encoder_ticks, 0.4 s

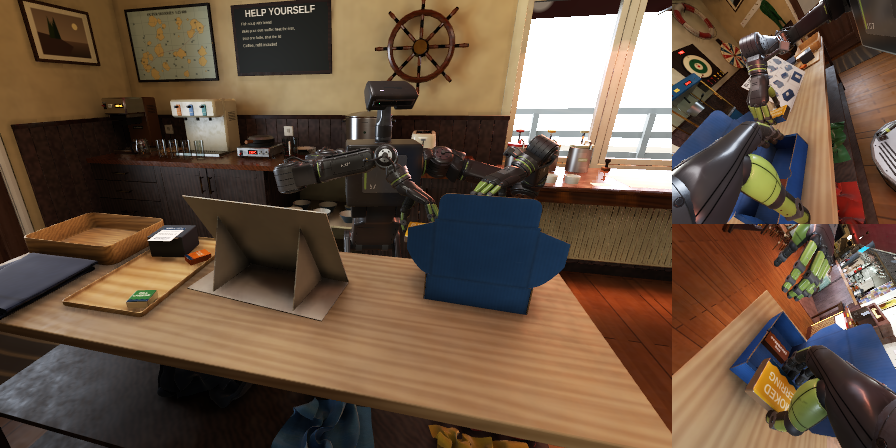R joints 92 21 -77 103 76 -68 6, 467 55 153, 25 -8 -97, 29 96 0, 54, tips 15 12 124, 21 80 125, 4 81 125, -12 78 121, -28 90 109. L joints 50 68 -20 107 118 -87 -37, 393 272 189, 5 -20 -98, -24 95 -21, 96, tips 15 12 123, 21 -106 124, 4 -107 125, -13 -107 121, -28 -104 102. Torso joints 324. Base. Camera 1368 -166 518, -93 -1 -36, -1 100 -1
3098,2292,1173,3219,2915,1273,2116,54,15,12,124,21,80,125,4,81,125,-12,78,121,-28,90,109,2620,2818,1822,3268,3389,1054,1626,96,15,12,123,21,-106,124,4,-107,125,-13,-107,121,-28,-104,102,324,0,0,2048

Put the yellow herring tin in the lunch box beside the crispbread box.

3098,2295,1174,3222,2916,1273,2116,39,15,24,123,21,74,124,4,77,124,-13,77,122,-28,90,109,2623,2816,1820,3271,3388,1054,1630,96,15,13,123,21,-106,124,4,-107,125,-13,-107,121,-28,-104,102,324,21,76,2048
